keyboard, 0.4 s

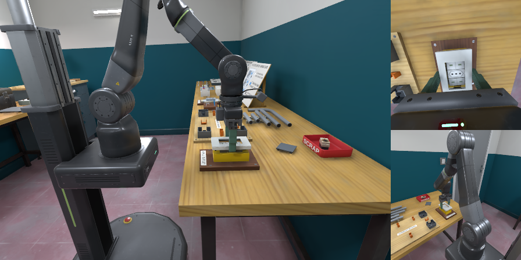R 100 261 571, 0 100 0, -2 0 -100, 73. Base. Camera 1128, -2 35 94, 100 4 0

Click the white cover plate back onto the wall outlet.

> f4 x10
